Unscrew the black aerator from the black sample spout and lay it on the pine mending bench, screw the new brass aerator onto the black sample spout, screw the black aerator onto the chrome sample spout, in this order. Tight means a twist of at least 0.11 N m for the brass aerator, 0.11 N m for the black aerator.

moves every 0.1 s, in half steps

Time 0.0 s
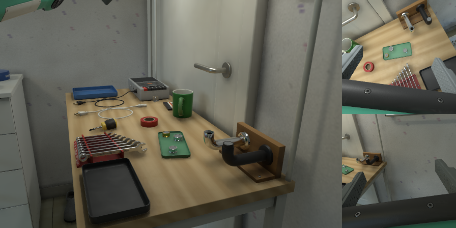C519 R476509257574507567567493427110e371572213 L473486411566573519486536408110e404479481

R497498500 L497498500500500500460
L511502497506510503460e496488499
L532510495516526504460e490482499
R497498497 L559520492526544508470e510496498
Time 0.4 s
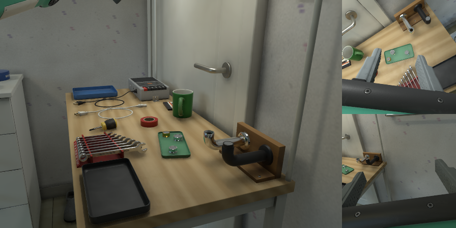C519 R476509257574507567567493427110e371571213 L478488410567573516474543414045e403477480

L580528490534558510500e538514494
L592540487541568511500
L589548484543572513500
L580556482543574513500
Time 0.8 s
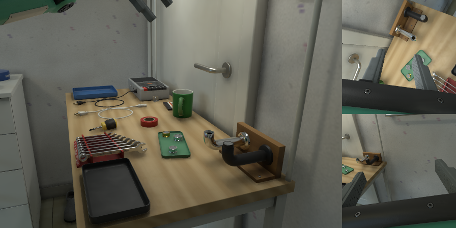C519 R476509257574507567567493427110e371571213 L498497407565576506434559453043e412481479

L573564480544574511500
L567570478544576511500
L563576474546578513500
L556580473549580512500
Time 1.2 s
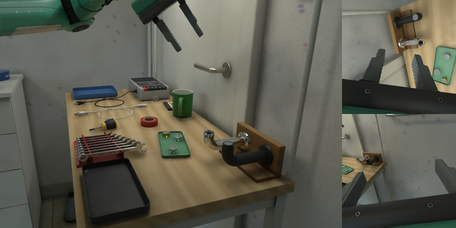C519 R476509257574507567567493427110e371571213 L513513402558582497420557518043e426495475

L549584471550582514500e574604459
L540584472550584514500e561582458
L533582471550586514500e554568457
R496498499 L527576474549578512500
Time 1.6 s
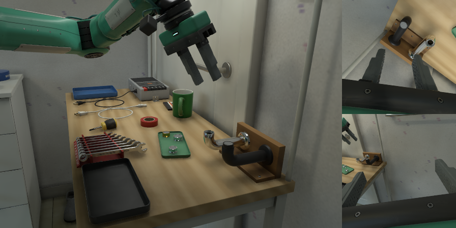C519 R476509257574507567567493427110e371572213 L521530397548588497441535573043e439514466

L520562478541568511500
L514548483533554509500
L508534488524540506500
L504520493516524504500
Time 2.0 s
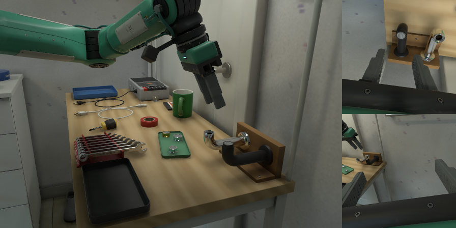C519 R476509257574507567567493427110e371572213 L525542393540591502478508597043e446520460

R496498499
hold
hold
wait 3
L494496500
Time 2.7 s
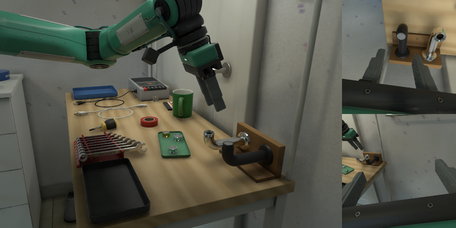C519 R476509257574507567567493427110e371572213 L525543393540592502480506598043e446521459

hold
hold
L499496499
hold
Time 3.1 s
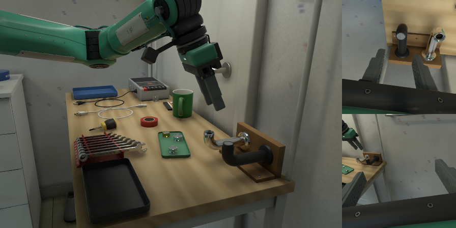C519 R476509257574507567567493427110e371572213 L525542393540592502480506598043e446521460

L499500499500500500492
L503508500499498507500
L507518501498494514500
L513530501497492521500
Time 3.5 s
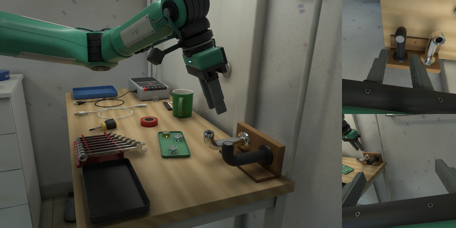C519 R476509257574507567567493427110e371572213 L527546393533594502476506597035e448522458

L517538502497490527500
L517540502497488530500
L517540502495488528500
L517538502497488527500
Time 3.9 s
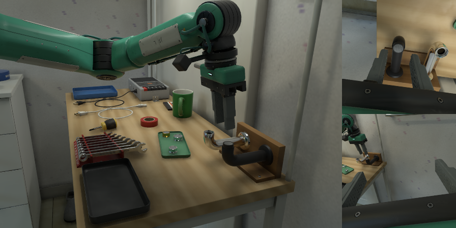C519 R476509257574507567567493427110e371572213 L531555394512599501467503594035e454527450

L516538501498490526497
L511538500498494517500
L503536500499498510500
L497526500
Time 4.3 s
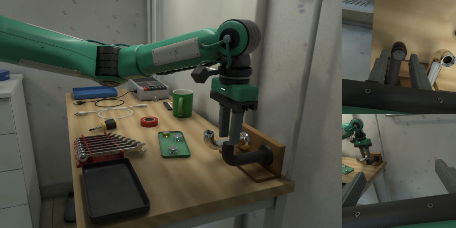C519 R476509257574507567567493427110e371572213 L534563394500600500463500593032e458530444

L497518500
hold
L499500499
hold
hold
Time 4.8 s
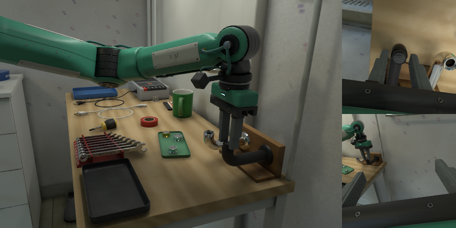C519 R476509257574507567567493427110e371572213 L534565394500600500464500593032e458531444

hold
L496498499500500500467
hold
hold
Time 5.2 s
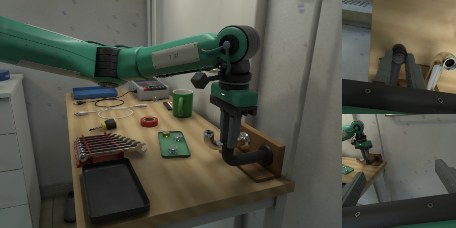C519 R476509257574507567567493427110e371572213 L533565394500600500464500593021e457531444

hold
L497498497499494499500
L497498497500456500500
L497498497500414500500
L497498497500396500500e501500499
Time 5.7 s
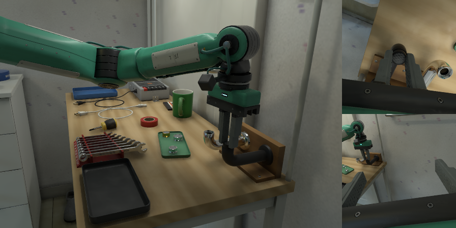C519 R476509257574507567567493427110e371572213 L533565394500600500444500583021e457532443

L497498500500392500500e501492501
L497498500500392500500
L497498500501394501500
L496498499501394501500e503506494
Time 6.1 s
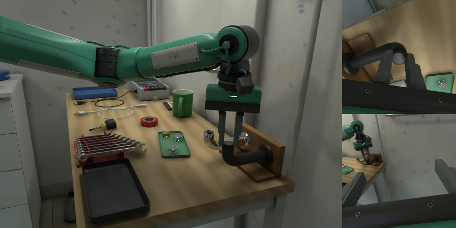C519 R476509257574507567567493427110e371571213 L534565394500600500400500508021e457532444

L496498499501394501500e503496500
L496498499501394501500
L496498499501392501500
L496498499501394501500e503502494
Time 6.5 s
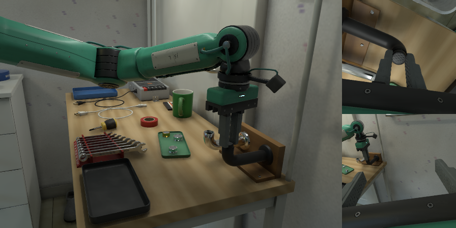C519 R476509257574507567567493427110e371572213 L534565394500600500425500434021e457532444

L496498499501394501500
L494498500501394501500e501502496
L494498500501394501500
L494498497501394501500e506494497
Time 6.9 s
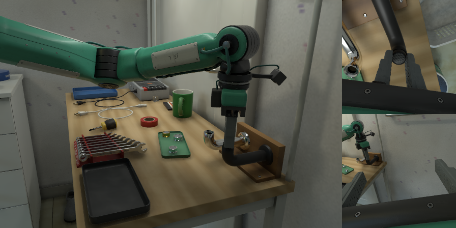C519 R476509257574507567567493427110e371571213 L534565395501600500494500400021e457532444

L494498497501394501500
L494498497501394501500
L494498497501394501500
L494498497500392503500e504494498
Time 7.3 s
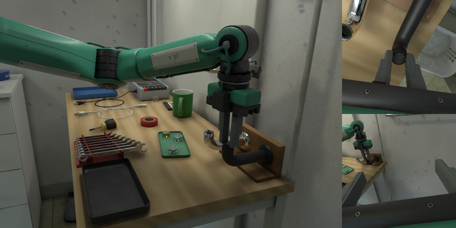C519 R476509257574507567567493427110e371572213 L534565395501600500567500426021e457533443

L494498497500392503500
L494498497501394501500
L496498496501394501500e504502493
L496498496500394503500e504496496
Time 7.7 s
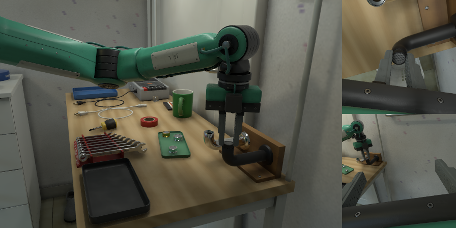C519 R476509257574507567567493427110e371572213 L534565395500600501600500497021e457532444

L496498496499396501500
L496498496499406501500
L496498496499416501500
L497498497500432500500e503540473
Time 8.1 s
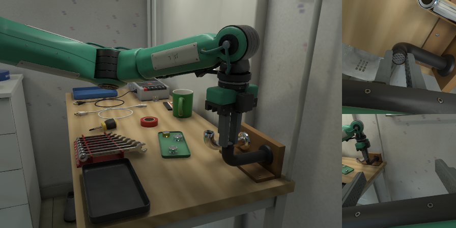C519 R476509257574507567567493427110e371572213 L534565395500600500578500563021e457533443

L497498497499464501500
hold
hold
L497498497500500500512
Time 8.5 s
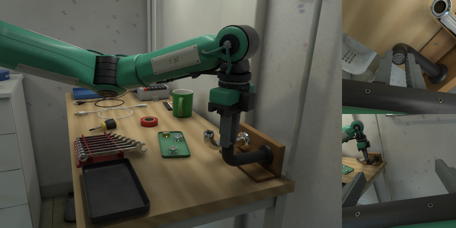C519 R476509257574507567567493427110e371572213 L533565395500600500567500575021e457537441

L497498497500506500500
L497498497497544500500
L497496500497584500500
L497496500500602500500
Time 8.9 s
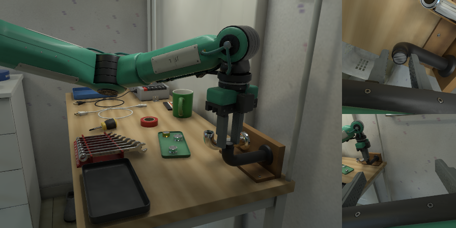C519 R476509257574507567567493427110e371572213 L533565394500600500587501550033e457535442

L497496500500604500500e503470511
L499496499499604499500
L497496500499604499500
L496498499499606499500
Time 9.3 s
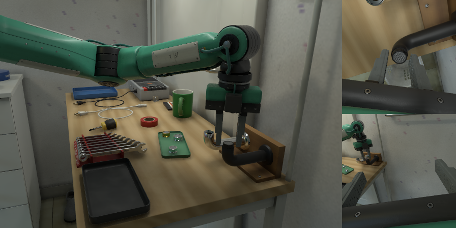C519 R476509257574507567567493427110e371571213 L534565394500600500599500484033e458530444

L497498500499606499500
L499498499499604499500
L499496499500604500500
L497496500500604500500
